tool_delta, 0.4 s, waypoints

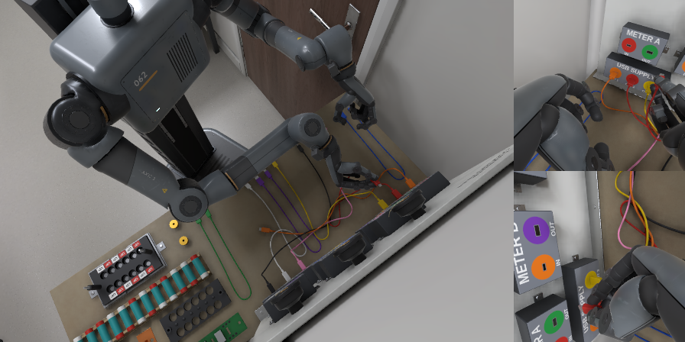R 237 779 236, 96 0 -29, -13 89 -44, 1, tips 16 36 123, 24 54 125, 6 54 124, -14 43 56. L 198 772 390, -23 76 -61, -97 -12 20, 15, tips 17 -25 107, 26 -68 109, 6 -44 75, -13 -40 67. Base. Camera 911, -7 94 33, 100 8 0

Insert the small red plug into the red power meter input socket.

R462465564496491544499t507540478i498476487m500481489r500500500 L488502497503501513501t500501500i500500500m500500500r500500500 B500500500
